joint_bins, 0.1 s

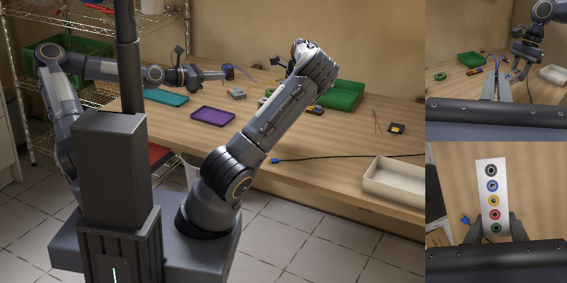R joints 32 34 37 77 -27 72 -64, 544 -291 924, 9 23 -97, 94 -34 1, 40. L joints 28 50 65 110 -26 -10 -38, 527 -78 1032, 50 -86 -10, -86 -50 0, 5. Torso joints 419. Base. Camera -1024 -431 1706, 84 21 -50, 23 -97 -1

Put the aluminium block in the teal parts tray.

119 123 128 138 129 123 144 1 125 130 125 126 128 127 127 0 128 128 128 128
